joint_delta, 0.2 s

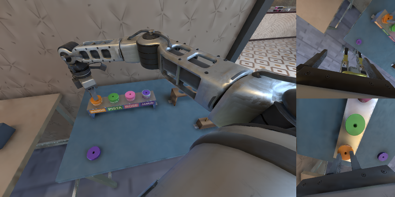R joints 91 6 -99 53 -84 83 -50, 560 -42 132, 0 0 -100, -99 -10 0, 26. L joints 130 49 -101 112 122 -99 63, 357 188 352, 0 0 -100, 0 -100 0, 110. Torso joints 439. Base. Head -35 46. Camera 106 -46 494, 57 -40 -72, -57 -82 0

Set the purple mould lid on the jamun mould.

R515512499543506504530500 L498501499503498503501500 T502 B500500500
